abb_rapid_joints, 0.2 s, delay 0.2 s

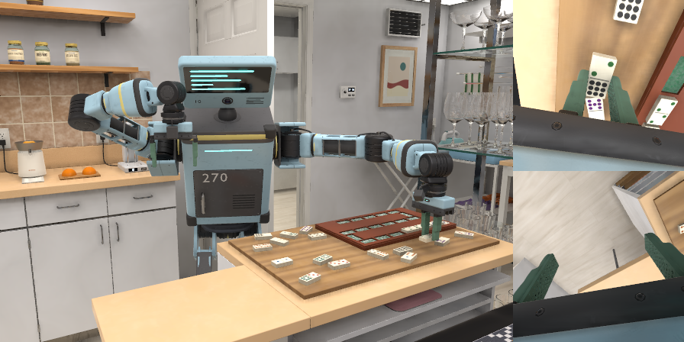R joints 149 42 -92 114 -59 98 -107, 396 -173 263, 0 0 -100, 0 100 0, 110. L joints 119 61 -97 58 94 -88 108, 552 574 56, 0 0 -100, -93 -36 0, 26. Torso joints 415. Base. Camera 1668 -57 470, -98 10 -18, 11 99 -1
T_ROB_R: MoveAbsJ [148.7,42.4,-91.9,113.9,-59.4,98.4,-106.6], vmax, fine, tool0;
T_ROB_R: g_MoveTo 110.0;
T_ROB_L: MoveAbsJ [119.5,61.1,-97.1,58.5,93.6,-87.7,108.5], vmax, fine, tool0;
T_ROB_L: g_MoveTo 25.8;
Set_torso [414.7];
Set_base [0.0,0.0,0.0];

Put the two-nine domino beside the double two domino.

T_ROB_R: MoveAbsJ [148.6,42.4,-92.0,114.0,-59.5,98.3,-106.6], vmax, fine, tool0;
T_ROB_L: MoveAbsJ [120.7,65.5,-96.8,67.4,92.7,-88.7,77.7], vmax, fine, tool0;
T_ROB_L: g_MoveTo 14.8;
Set_torso [415.6];
Set_base [0.0,0.2,0.0];
